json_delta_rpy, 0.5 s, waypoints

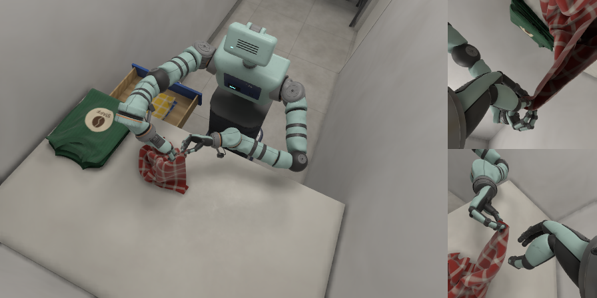R 645 -103 1089, -5 -5 -100, 15 99 -6, 34, tips 13 16 105, 18 62 105, 3 63 105. L 595 -60 1050, 96 -26 12, 27 96 -5, 0, tips 13 -34 104, 18 -41 105, 3 -38 105. Base. Camera 937 171 1898, -44 -11 -89, -42 90 10

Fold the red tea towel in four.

{"right": {"position": {"x": 0.4, "y": -15.2, "z": 10.0}, "rotation": {"roll": -3.5, "pitch": 3.2, "yaw": -20.5}, "thumb": {"thumb_x": -0.1, "thumb_y": 0.1, "thumb_z": 0.0}, "index": {"index_x": 0.3, "index_y": -0.4, "index_z": 0.7}, "middle": {"middle_x": 0.0, "middle_y": -0.4, "middle_z": 0.0}}, "left": {"position": {"x": -7.7, "y": 40.5, "z": 40.0}, "rotation": {"roll": -8.2, "pitch": 2.4, "yaw": 10.9}, "thumb": {"thumb_x": 5.0, "thumb_y": -36.9, "thumb_z": -23.3}, "index": {"index_x": -3.6, "index_y": 24.3, "index_z": -14.9}, "middle": {"middle_x": 1.9, "middle_y": 12.5, "middle_z": -8.2}}, "base": {"forward": 0.1, "left": -0.3, "turn_left": 0.0}}
